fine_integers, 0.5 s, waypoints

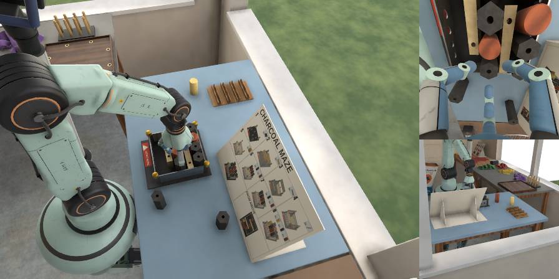R 248 109 129, -3 -1 -100, 88 -47 -2, 49, tips 0 -32 146, 29 16 146, -28 16 147. Base. Camera 231 -367 932, 14 53 -84, 97 -24 1
24823,10862,12850,-26828,-16149,436,4916,0,-3227,14632,2870,1608,14648,-2815,1639,14666,0,0,0

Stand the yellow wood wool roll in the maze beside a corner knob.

30891,28154,13208,-24355,-19771,354,4964,0,-3326,14631,2900,1638,14641,-2796,1583,14685,0,0,1
